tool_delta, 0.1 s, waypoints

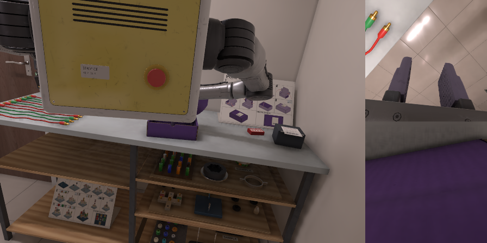R 37 395 979, 0 100 0, 100 0 1, 82. L -481 255 834, 16 98 8, 45 0 -89, 40. Base. Camera 415, 3 34 94, 99 -10 0

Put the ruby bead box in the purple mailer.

R500499491501500500500 L499501500500500499500 B500500500
